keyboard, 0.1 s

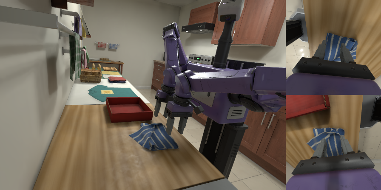R 127 312 699, -13 99 -4, 94 14 31, 46. L 167 311 546, -4 100 -1, -95 -4 -31, 46. Base. Camera 393, 3 30 95, 99 -11 0

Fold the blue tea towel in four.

R> a1 r2 w3
